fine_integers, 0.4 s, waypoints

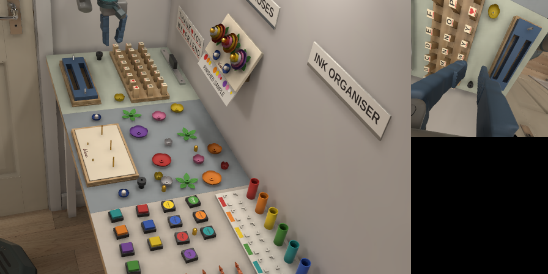R 638 46 997, 1 0 -100, -96 28 -1, 26. Base. Camera -233 -1309 1886, 57 54 -62, 75 -64 13
63842,4579,99664,-18846,25085,-121,2640,0,0,0

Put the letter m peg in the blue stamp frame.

63976,4713,99569,-18867,25122,-98,2641,6521,2472,-561
